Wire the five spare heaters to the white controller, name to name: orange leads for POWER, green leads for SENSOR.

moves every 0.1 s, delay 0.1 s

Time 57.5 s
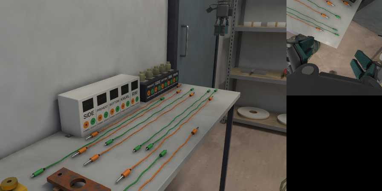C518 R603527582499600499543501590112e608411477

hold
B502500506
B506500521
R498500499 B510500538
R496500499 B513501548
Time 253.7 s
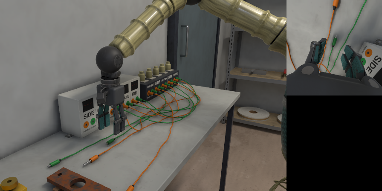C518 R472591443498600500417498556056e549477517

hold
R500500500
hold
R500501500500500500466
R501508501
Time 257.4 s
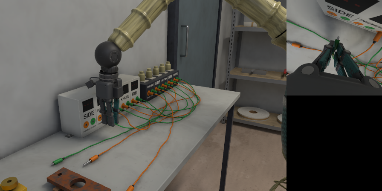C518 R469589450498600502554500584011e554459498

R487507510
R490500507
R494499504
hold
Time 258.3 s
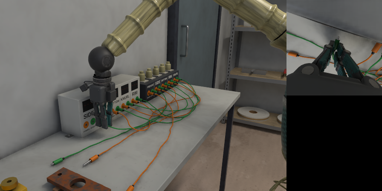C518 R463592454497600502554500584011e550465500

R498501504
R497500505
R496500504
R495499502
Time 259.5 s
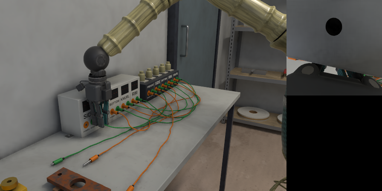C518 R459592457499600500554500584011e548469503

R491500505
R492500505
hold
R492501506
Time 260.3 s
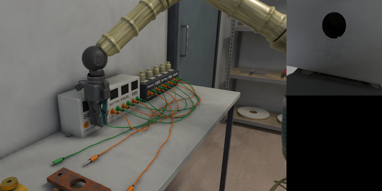C518 R458592457500600500554500584011e548470503

hold
hold
hold
R499501501501500501500
R499500501
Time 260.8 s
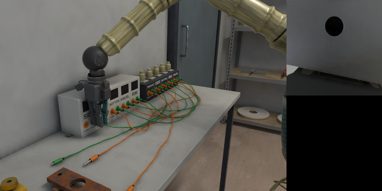C518 R458592457499600500554501584011e548469503

R499500501501500501500
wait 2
R499500502501500501513
R498500502
hold
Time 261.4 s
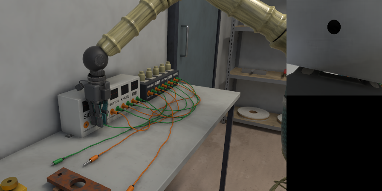C518 R458592458499600501554500584013e548469503

R500499499
R501497499
R502495499
R504487497
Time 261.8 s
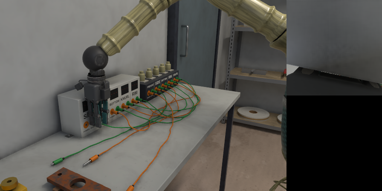C518 R458592458498600501554500584024e549468502

R505480494500499500500
R503479491500495500500
R498485487500490500500
R490493480500482499500e493510499
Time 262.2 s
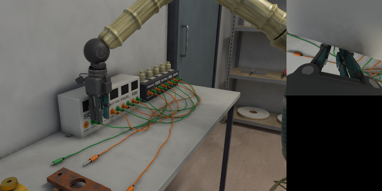C518 R460585456498600501551500586024e551464502

R483498472500474499500e486520496
R480501468500469500500e482524492
R478501466500466500532e482525489
R478500465500465500500e482525486
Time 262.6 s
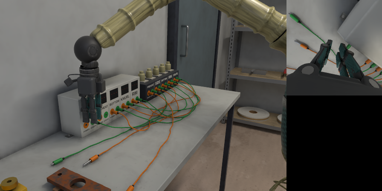C518 R454583445498600500518500598024e546471499

R478500465500466501500e482526484
R478500465500466501500e483526482
R479501465500466500500e483527479
R479501467500467500500e484526477
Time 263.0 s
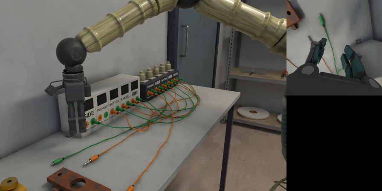C518 R444583429498600500466500594056e539482492

R481502471500470501500e487523479
R485506477500477501500e490521483
R490511483500484501500e492519487
R495515492500491501500
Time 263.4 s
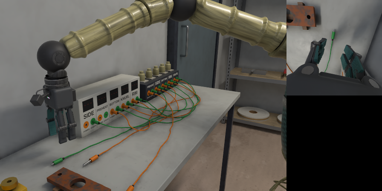C518 R437584416499600499429500571056e533493482

R498516497
R500512500
R501507500500500500500
R500503500
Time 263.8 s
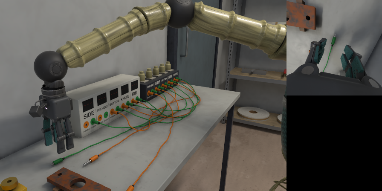C518 R435590414498600499424499565056e531498480

hold
hold
hold
R503507500500500500467
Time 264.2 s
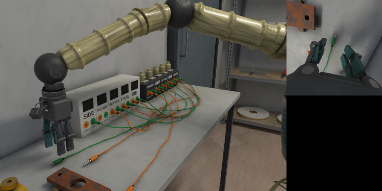C518 R435591414498600499424499565056e531498480

R505516500
R504523500
R502523500
R501518499e497511501
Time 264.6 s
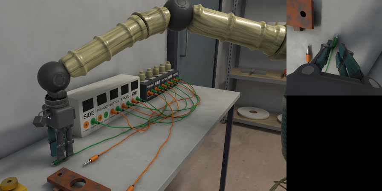C518 R436598414498600499424499565023e530500480

R501510500
R500504501
R500504501500499500477
hold
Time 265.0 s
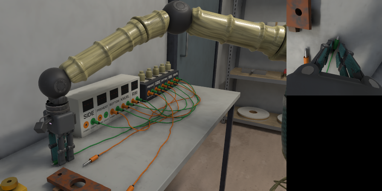C518 R437601414498600499424499565023e529503480

R500504501
hold
hold
hold
R499493501
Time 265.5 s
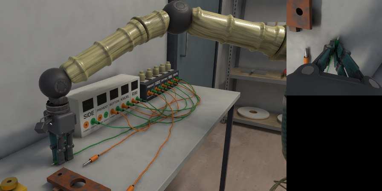C518 R437602414498600499423500564011e529503481

R500481501
R503465499500501500500
R509458497e509474505
R520464493500502500500e511471509
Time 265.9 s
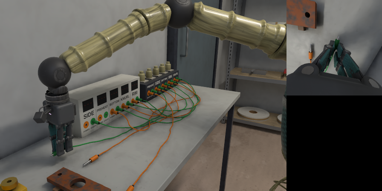C518 R438591414498600499424499565011e531498481

R533478489500503500500e513469511
R546489485500504500500e515466510
R556496482500505499500e516466508
R561499483500507499500e517467507
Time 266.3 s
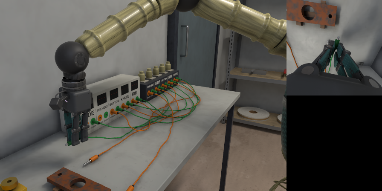C518 R454583409497600499427498568011e537484486

R560500487499509499500
R553500498499513499500
R544500511500518499500
R531500528500525499500e520475515
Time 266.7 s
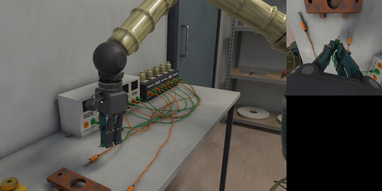C518 R479583407497600500439498580011e545468488

R518500543499530499500
R506500553499532499500
R500499557500534499500e518484520
R498499558500534500500e518486520
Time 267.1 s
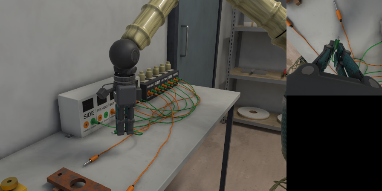C518 R485583426497600500480500598011e554458496

R497500559500534500500e517487518
R498499559500533500500e516488515
R498500556501532500500e514490513
R496504548501527500500
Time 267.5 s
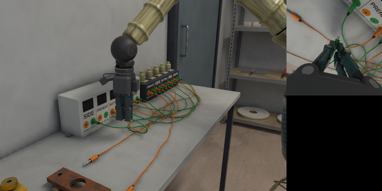C518 R483583452497600500531501595011e561452505

R494511538501520500500
R489520526501511500500
R485524517501504500500
R484517512
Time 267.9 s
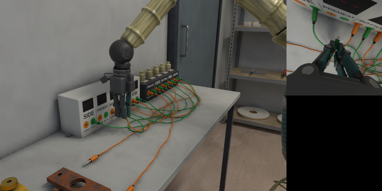C518 R479589467498600501554500584011e562453508

R487507509500500501500e494511506
R491500506
R495499504
R497500501
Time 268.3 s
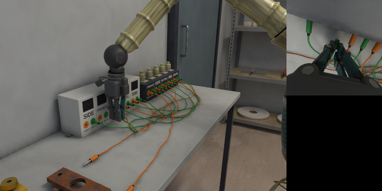C518 R473592470497600501554500584011e558459510

hold
hold
hold
R500500500
R498500501500500499500
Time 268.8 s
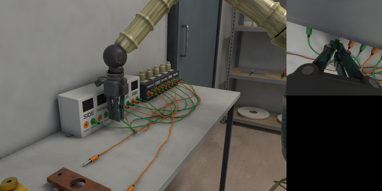C518 R473592470497600501554500584011e558459510

R496500502
R495500503
R495499503
R495499503
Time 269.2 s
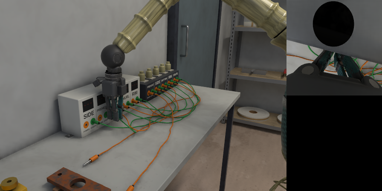C518 R471593471498600502554500584011e557460510

R494499504
R493499505
R492498506
R492498506
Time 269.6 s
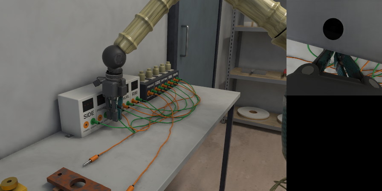C518 R470593472495600503554500584011e557459508

R491497507
R499501500500500500500
hold
hold
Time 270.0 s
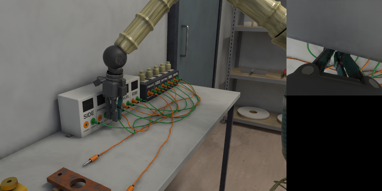C518 R470593472493600505554500584011e557458506

hold
R499501501
hold
hold
R500501499
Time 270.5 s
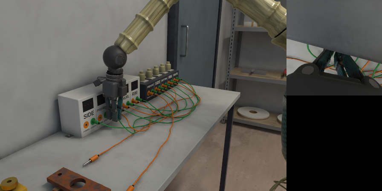C518 R470593472493600504554501584011e557458507

R501500498
hold
R502500499
hold
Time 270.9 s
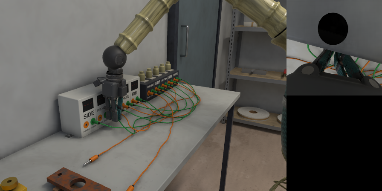C518 R470593472494600504554500584011e557458507

hold
R503499497499500498500
R506498495498500497500
R506497496498500497500
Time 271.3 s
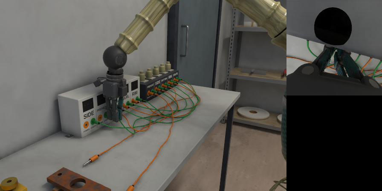C518 R471593471495600503554500584011e557458508

R504497498498500497500
R502499499
hold
hold
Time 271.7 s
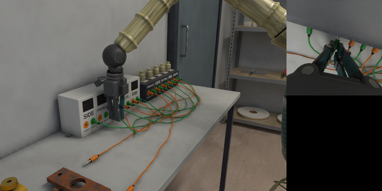C518 R473592470499600501554500584011e558459510

hold
hold
hold
R499499501
R497499502
